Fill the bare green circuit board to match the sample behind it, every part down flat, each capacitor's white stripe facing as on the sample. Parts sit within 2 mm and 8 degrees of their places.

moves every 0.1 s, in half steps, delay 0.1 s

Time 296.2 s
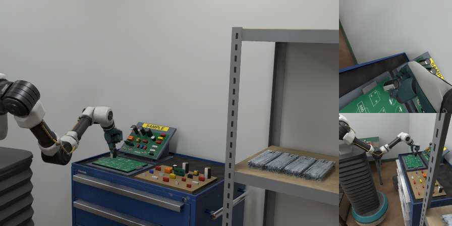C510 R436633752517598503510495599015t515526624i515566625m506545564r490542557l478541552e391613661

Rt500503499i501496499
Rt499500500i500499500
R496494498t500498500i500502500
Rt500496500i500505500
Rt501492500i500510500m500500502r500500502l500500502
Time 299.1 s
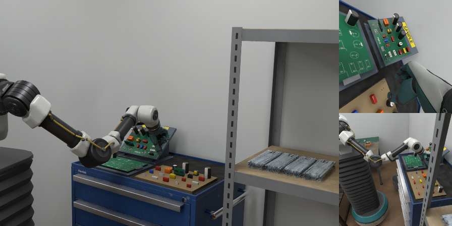C510 R498625716530595502509496600028t515517624i515576626m506544574r490540566l479538559e435604633

R585502448499500494500
R577504453499500494500
R566506458
R552510466500500496500
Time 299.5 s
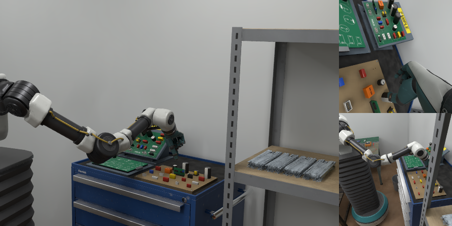C510 R516627705533594501508496600028t515517624i515576626m506544574r490540566l479538559e441597629

R537512474500500496500
R522514483
R509512491
R500508496
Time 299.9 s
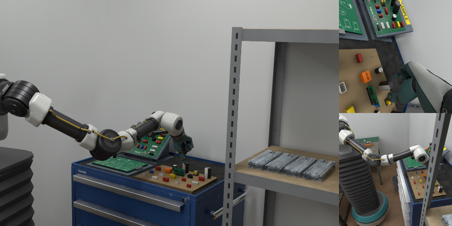C510 R521630702534594501508496600028t515517624i515576626m506544574r490540566l479538559e443595629

R496502498
hold
R498496498
hold
hold
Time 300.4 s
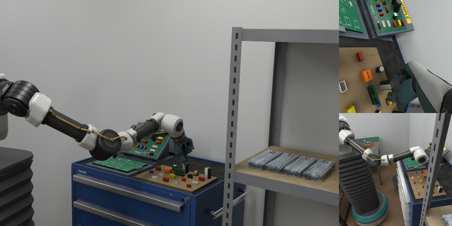C510 R521631702534594501508496600028t515517624i515576626m506544574r490540566l479538559e443595629

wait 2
R496508498t500505500i500495500
R496518498
R496516498i500494500
R496506498t500504500i500494500
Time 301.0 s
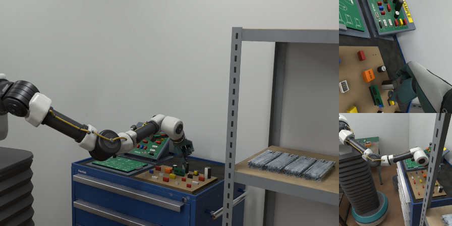C510 R521634702534594501508496600021t515521624i515571626m506544574r490540566l479538559e442596629

Ri500494500
Rt500503500i500494500
Rt500504500i500494500
Rt500501500i500497499
